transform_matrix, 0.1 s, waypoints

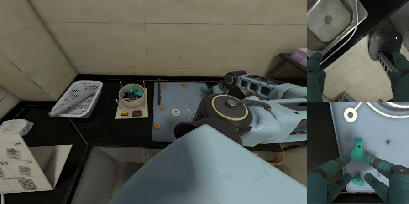R 120 -673 69, 20 -22 -95, 75 66 0, 22, tips 19 -19 131, 19 19 131, -19 19 131, -19 -19 131. L 230 391 330, 0 0 -100, 0 -100 0, 112, tips 19 66 131, 19 -66 131, -19 -66 131, -19 66 131. Base. Head -48 51. Camera 100 -57 600, 42 -46 -78, -74 -67 0
right matrix: -0.628 0.753 0.199 0.120 0.719 0.658 -0.224 -0.673 -0.299 0.003 -0.954 0.069; gripper: 0.022; thumb: 0.019 -0.019 0.131; index: 0.019 0.019 0.131; middle: -0.019 0.019 0.131; ring: -0.019 -0.019 0.131
left matrix: 1.000 0.000 -0.001 0.230 0.000 -1.000 0.000 0.391 -0.001 0.000 -1.000 0.330; gripper: 0.112; thumb: 0.019 0.066 0.131; index: 0.019 -0.066 0.131; middle: -0.019 -0.066 0.131; ring: -0.019 0.066 0.131
base: 0.000 0.000 0.000
head: -0.837 0.896

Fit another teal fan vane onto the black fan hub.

right matrix: -0.628 0.752 0.199 0.120 0.719 0.659 -0.224 -0.670 -0.299 0.002 -0.954 0.059; gripper: 0.021; index: 0.019 0.018 0.131; middle: -0.019 0.018 0.131; ring: -0.019 -0.018 0.131
left matrix: 1.000 0.000 -0.001 0.230 0.000 -1.000 -0.001 0.391 -0.001 0.001 -1.000 0.330
head: -0.830 0.896
